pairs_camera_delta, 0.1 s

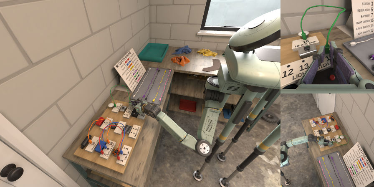R -68 81 1069, -67 -15 73, 69 -49 53, 12. Base. Camera 812, -5 -76 -64

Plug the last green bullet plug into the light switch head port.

position x=-1 y=+11 z=+10 rotation rx=-0.6 ry=+0.7 rz=-0.6 grip=-5 | base forward=+0 left=+0 turn_left=+0.0
